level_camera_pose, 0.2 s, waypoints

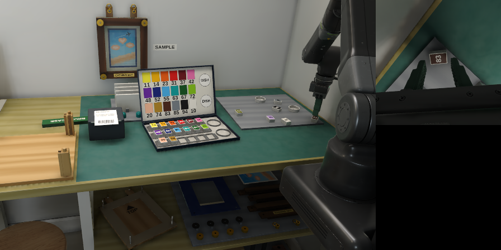R 549 527 1242, 0 100 0, -47 0 -88, 43. Base. Camera 1382, 2 45 89, 100 -5 0
R637632560500600500453500412043 B500500500

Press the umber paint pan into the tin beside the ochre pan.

R637633560
